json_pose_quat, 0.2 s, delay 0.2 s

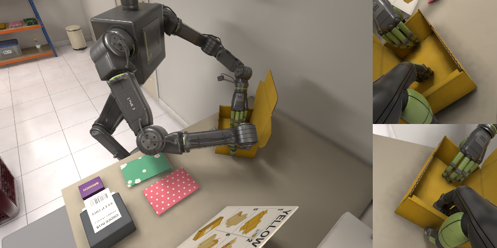R 493 -201 827, 0 0 -100, -4 100 0, 21, tips 17 31 123, 21 67 124, 4 68 124, -13 68 122, -27 69 109. L 478 18 817, 1 4 -100, -7 100 3, 96, tips 15 15 122, 21 -109 122, 3 -110 123, -12 -110 120, -28 -107 100. Base. Camera 441 -767 1460, -19 71 -67, 97 26 0
{"right": {"position": [0.493, -0.201, 0.827], "rotation": [0.002, -0.022, 1.000, -0.002], "gripper": 0.021, "thumb": [0.017, 0.031, 0.123], "index": [0.021, 0.067, 0.124], "middle": [0.004, 0.068, 0.124], "ring": [-0.013, 0.068, 0.122], "little": [-0.027, 0.069, 0.109]}, "left": {"position": [0.478, 0.018, 0.817], "rotation": [0.004, -0.037, 0.999, 0.017], "gripper": 0.096, "thumb": [0.015, 0.015, 0.122], "index": [0.021, -0.109, 0.122], "middle": [0.003, -0.110, 0.123], "ring": [-0.012, -0.110, 0.120], "little": [-0.028, -0.107, 0.100]}, "base": [0.000, 0.000, 0.000]}

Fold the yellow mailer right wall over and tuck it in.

{"right": {"position": [0.498, -0.205, 0.828], "rotation": [0.005, -0.022, 1.000, 0.005], "gripper": 0.000, "thumb": [0.016, 0.057, 0.113], "index": [0.020, 0.050, 0.119], "middle": [0.004, 0.057, 0.121], "ring": [-0.013, 0.062, 0.120], "little": [-0.027, 0.064, 0.109]}, "left": {"position": [0.476, 0.020, 0.807], "rotation": [-0.003, -0.034, 0.999, 0.038], "thumb": [0.016, 0.015, 0.121], "middle": [0.005, -0.109, 0.125], "little": [-0.029, -0.108, 0.100]}, "base": [0.000, 0.000, 0.001]}
